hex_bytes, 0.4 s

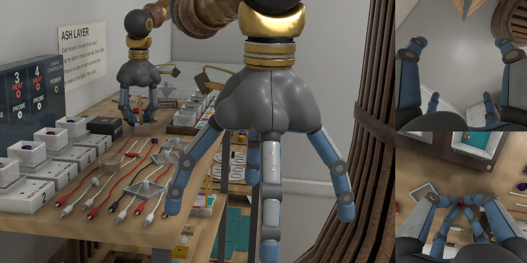R -166 370 1411, 0 100 0, -64 0 -77, 28, tips 0 -24 178, 24 0 179, 0 24 179, -24 0 178. L 86 260 568, 0 100 0, 2 0 100, 195, tips 0 110 179, 110 0 179, 0 -110 179, -110 0 179. Camera 399, 1 27 96, 100 -3 0

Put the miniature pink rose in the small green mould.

7F97FB86F800800801EBD80085B8007AC8008028007B580183B800803801801800800800801000800800800800800800800800800800800800
